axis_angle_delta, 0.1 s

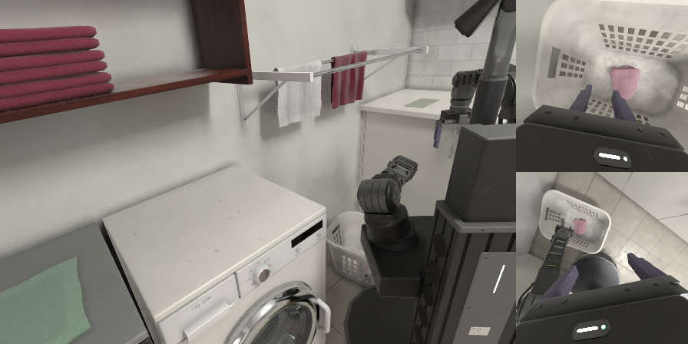R 434 -198 898, 0 0 -100, 0 -100 0, 110. L 586 59 319, 31 16 -94, -51 -81 -30, 45. Camera -745 458 1377, 89 14 -43, 11 -99 -10

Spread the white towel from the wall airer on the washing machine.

right position: 0.0 0.0 0.0; rotation: 0.02 -1.00 -0.01 0.1
left position: 0.3 0.8 2.4; rotation: 0.80 0.02 -0.60 9.1; gripper: 4.8
